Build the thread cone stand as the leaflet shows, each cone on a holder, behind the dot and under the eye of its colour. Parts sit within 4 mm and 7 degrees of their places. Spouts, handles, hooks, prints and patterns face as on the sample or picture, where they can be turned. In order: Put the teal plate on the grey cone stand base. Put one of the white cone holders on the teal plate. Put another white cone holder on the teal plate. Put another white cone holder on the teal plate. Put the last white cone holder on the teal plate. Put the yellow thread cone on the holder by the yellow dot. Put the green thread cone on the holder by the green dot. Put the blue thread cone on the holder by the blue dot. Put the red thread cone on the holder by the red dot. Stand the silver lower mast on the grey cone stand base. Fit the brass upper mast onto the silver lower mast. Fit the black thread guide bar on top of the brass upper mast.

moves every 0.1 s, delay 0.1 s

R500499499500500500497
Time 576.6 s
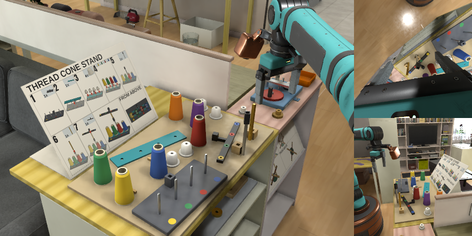C532 R572634491500600500414500450110

R495501500
R489505503500501500493
R477512508500504500500
R466519513500509500495
R458524516500514500500
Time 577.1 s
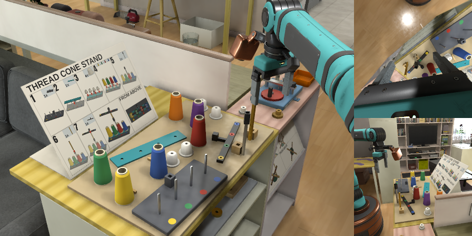C532 R567637493500600500412500452095

R456525517500519500494
R457524516500521500500
R459523516501523500495
R459523516501523500500
R459523516501523501494
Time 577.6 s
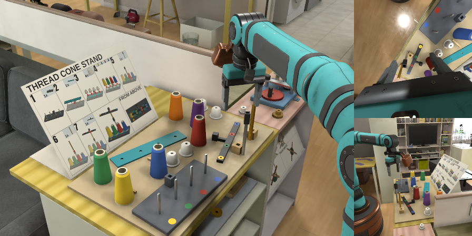C532 R548648500501600500402501480084

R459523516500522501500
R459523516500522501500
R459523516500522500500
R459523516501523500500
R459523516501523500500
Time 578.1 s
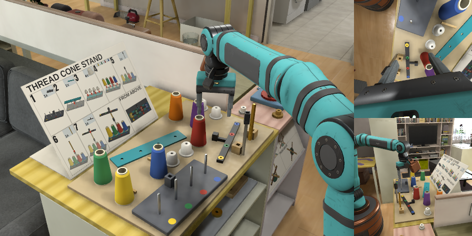C532 R530659508500600499401500515078

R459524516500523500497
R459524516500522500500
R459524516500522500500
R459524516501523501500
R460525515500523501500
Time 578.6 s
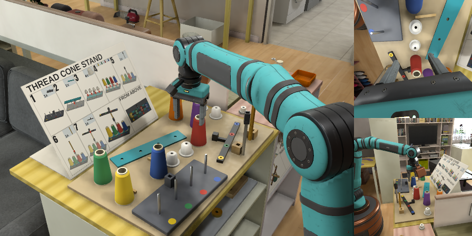C532 R512670515501600500413501548075

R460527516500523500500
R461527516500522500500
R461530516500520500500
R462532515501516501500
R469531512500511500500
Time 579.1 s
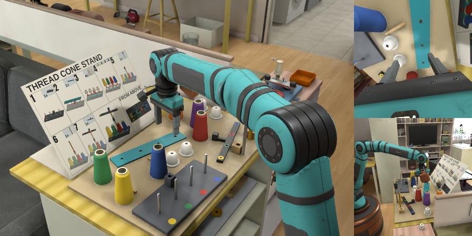C532 R494683523500600500434501575075

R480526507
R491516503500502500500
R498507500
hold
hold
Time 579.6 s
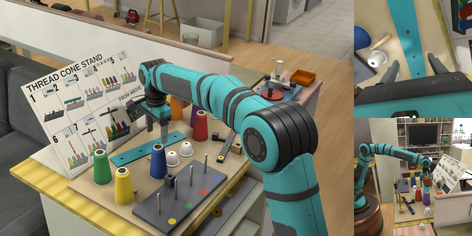C532 R487692525500600500440500580075

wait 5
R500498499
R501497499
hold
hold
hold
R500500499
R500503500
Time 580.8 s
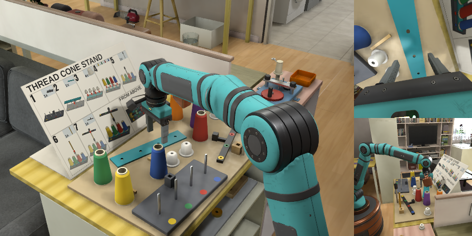C532 R487692525500600500439500580075

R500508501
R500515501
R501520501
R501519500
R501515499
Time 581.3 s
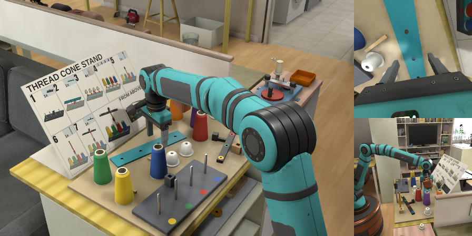C532 R487698526500600500439500580075

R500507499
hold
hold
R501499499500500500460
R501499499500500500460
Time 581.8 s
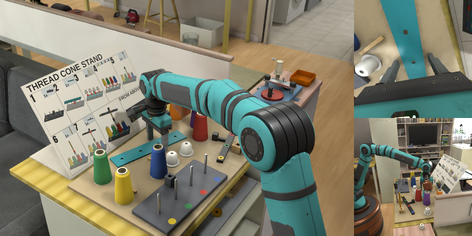C532 R487701526500600500439500580075

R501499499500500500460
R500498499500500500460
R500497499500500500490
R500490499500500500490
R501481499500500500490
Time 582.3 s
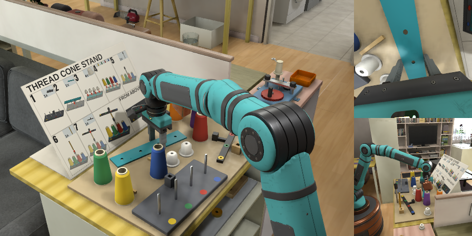C532 R487701526500600500439501580054

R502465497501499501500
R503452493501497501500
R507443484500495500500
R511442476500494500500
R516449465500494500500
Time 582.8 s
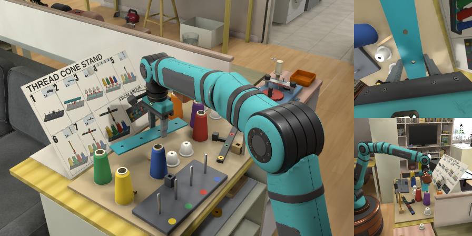C532 R488684523500600500436500577054

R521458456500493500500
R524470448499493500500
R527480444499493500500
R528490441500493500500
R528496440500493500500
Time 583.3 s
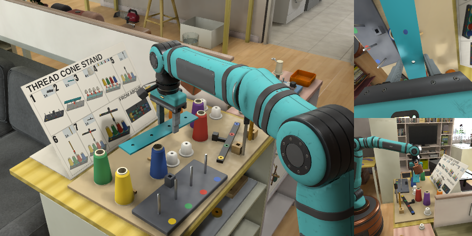C532 R498669502500600500429500570054

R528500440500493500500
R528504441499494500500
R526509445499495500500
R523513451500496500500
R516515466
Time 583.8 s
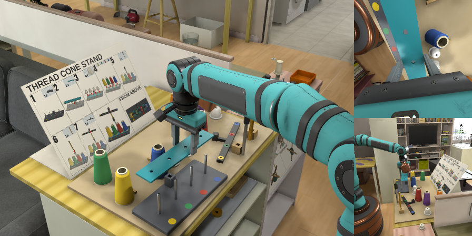C532 R510671477500600500422500563054

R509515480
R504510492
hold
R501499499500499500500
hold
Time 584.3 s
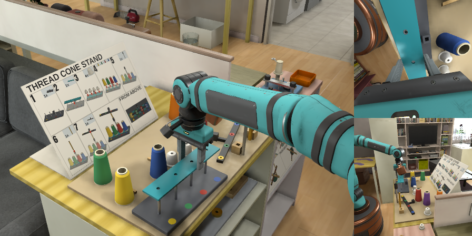C532 R514676470500600500421500562054

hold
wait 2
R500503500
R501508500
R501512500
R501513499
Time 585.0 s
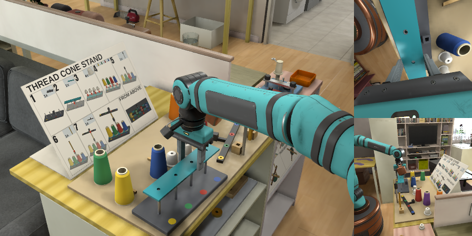C532 R514677470500600500421500561054

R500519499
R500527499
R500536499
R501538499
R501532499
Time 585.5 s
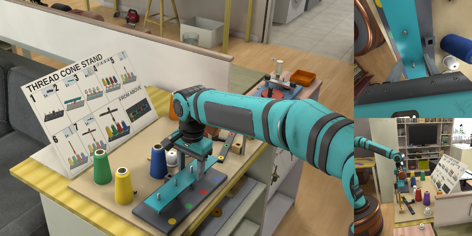C532 R514688470500600500421500561054

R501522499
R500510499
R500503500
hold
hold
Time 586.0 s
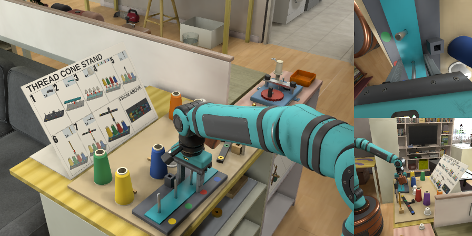C532 R514697470500600500421500561054

R500499500500500500515
R500497499
R500490499
R501480500500500500496
R501464503
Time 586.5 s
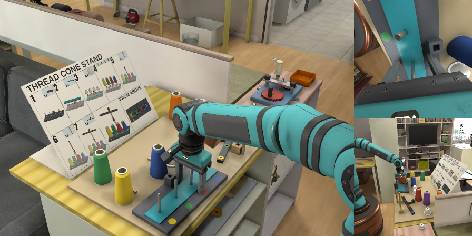C532 R514696470500600500421500561066

R500453508500499500497
R499448518500497500500
R499454528500493500497
R499468537500487500500
R499481541500482500500
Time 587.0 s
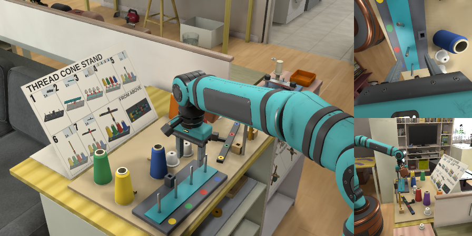C532 R513677477500600500418500557059

R499494542500478500500
R499501542500477500500
R499507541500477500500
R498509541500477500500
R499511541501477500500
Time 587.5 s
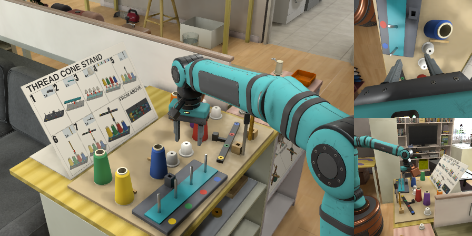C532 R512675496500600500404501527059

R499513540501478501500
R499517537501479501500
R499519533500482500500
R499521524500487500500
R499519514
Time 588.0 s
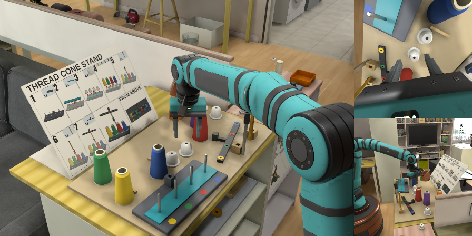C532 R512683513500600500400500494059

R500512505
hold
hold
hold
hold
R500504499
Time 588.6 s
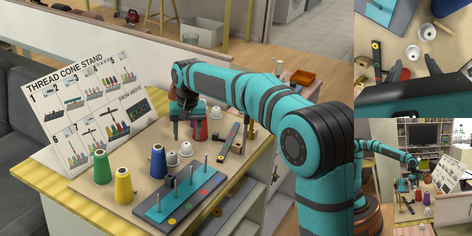C532 R512687516500600500400500491059

R500509499
R500518499
R500522499
R500521499
R500517499
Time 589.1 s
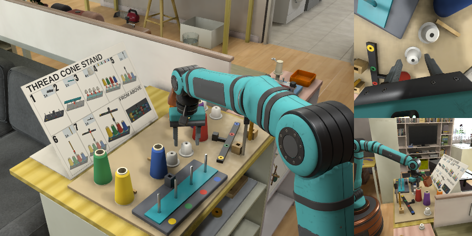C532 R512694516500600500400500491059

R500509499
hold
hold
R500499499500499500460
R500499499500499500460
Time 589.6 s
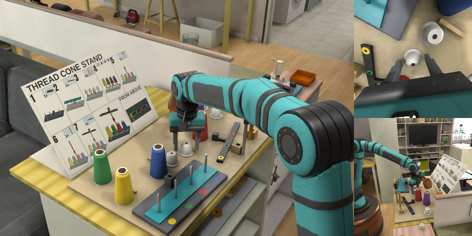C532 R511697515500600500400500491055

R500499499500500500460
R500499499500500500490
R500497499500500500490
R500491498500500500490
R501483496
R501471485
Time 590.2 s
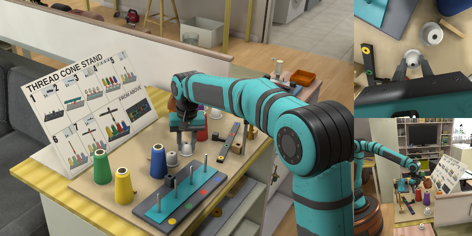C532 R511697515500600500400500491034

R502463473
R502459459501497500500
R503461451500494500500
R503465446500490500500
R504468444499488500500
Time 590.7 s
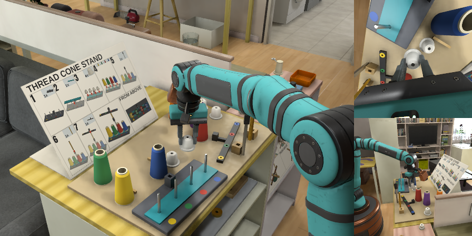C532 R512682503500600500401500488034

R504471443500487500500
R504473443500487500500
R503481448500489500500
R502490456499492500500
R502502471499495500500
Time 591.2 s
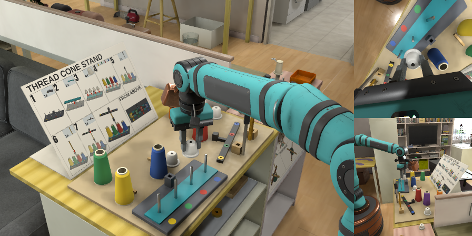C532 R514670479500600501405500469034

R501508483
R501508493
hold
hold
hold
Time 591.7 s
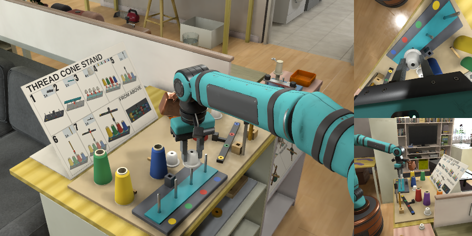C532 R514672471500600500406500465034

R501503499
R501508499
R501511499
R501513499
R500517500
R500525500
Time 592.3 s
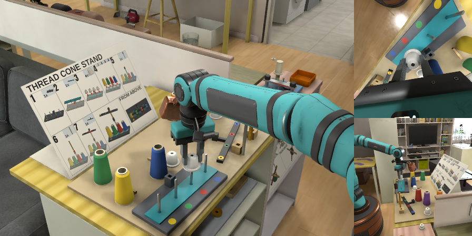C532 R515676471500600500406500465034

R500532499
R501535499
R501529499
R501521499
R500510499
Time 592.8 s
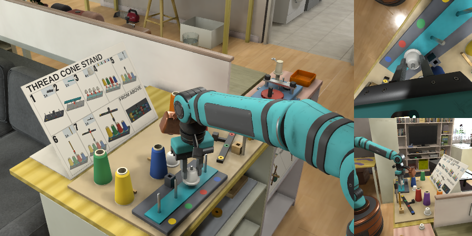C532 R515689471500600500406500465034

hold
hold
hold
R501499500500500500517
hold
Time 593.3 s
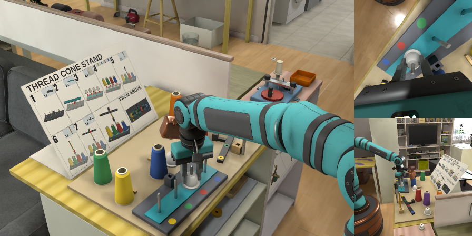C532 R514692471500600500406500465037

hold
R500499499
R500494499
R500487499
R501474501
R502461503
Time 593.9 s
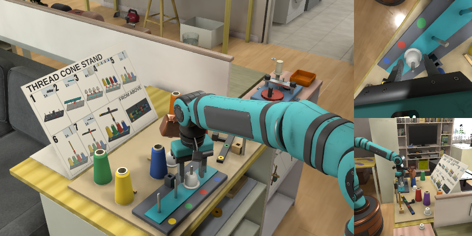C532 R515690471500600500406500465051

R504453513501499501503
R508451527502498501500
R511458542504497501500
R514467553505496502500
R516476559506496502500
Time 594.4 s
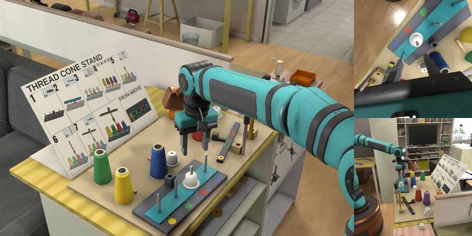C532 R517671481499600503407500463054

R517481562507496503500
R517486563507496503503
R517489564507495503500
R518493565507495503500
R517495565507495502500
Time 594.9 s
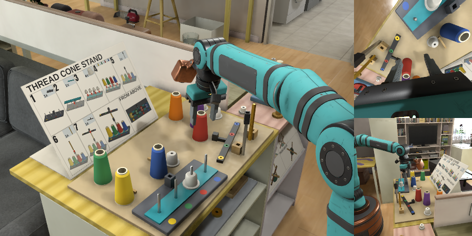C532 R524664509494599512410499456057

R517497564507495503500
R517498564507495503500
R517500564507496503500
R516502564507496503500
R516507563507496503500
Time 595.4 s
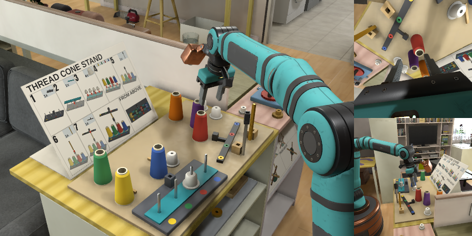C532 R531663539488597520413500450057

R516511562507495504500
R516518560506495504500
R514525556506495504500
R512534548505496503500
R509540536505498502500
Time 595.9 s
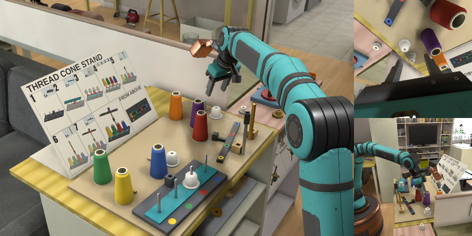C532 R538671566480594528417499444057

R506539522503499501500
R502531510
R500520503
R500509500501500500500
hold
